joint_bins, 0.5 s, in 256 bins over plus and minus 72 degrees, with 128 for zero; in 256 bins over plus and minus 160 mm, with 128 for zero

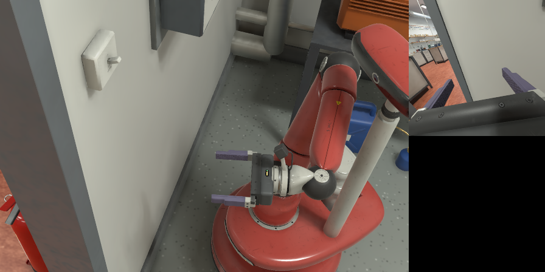R joints -23 -28 26 127 -76 77 -79, 347 83 830, 83 -55 -7, -55 -83 0, 110. Torso joints 90. Camera 714 613 1753, -33 -54 -77, -88 47 4

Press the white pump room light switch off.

128 128 128 127 128 128 127 255 159
